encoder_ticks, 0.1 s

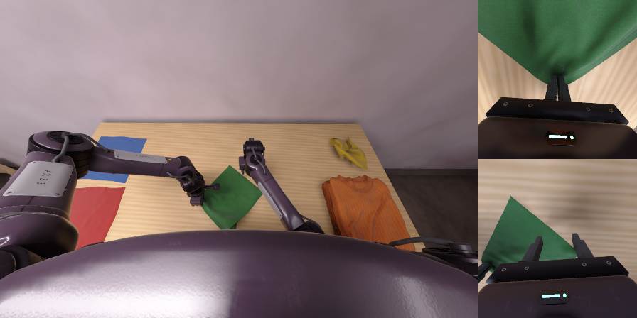R joints 12 -6 -26 76 24 -87 -3, 492 -55 877, 3 0 -100, 8 -100 0, 60. L joints 71 35 -125 94 -44 -18 56, 369 180 823, 0 0 -100, -100 0 0, 3. Torso joints 897. Base. Head 0 58. Camera 125 1 1593, 53 0 -85, 0 -100 0
2188,1978,1756,2910,2326,1055,2017,60,2856,2446,627,3113,1544,1839,2684,3,897,0,0,2048,2048,2709

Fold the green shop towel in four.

2187,1979,1756,2911,2326,1054,2017,60,2848,2430,636,3116,1534,1828,2702,6,897,4,11,2048,2048,2709
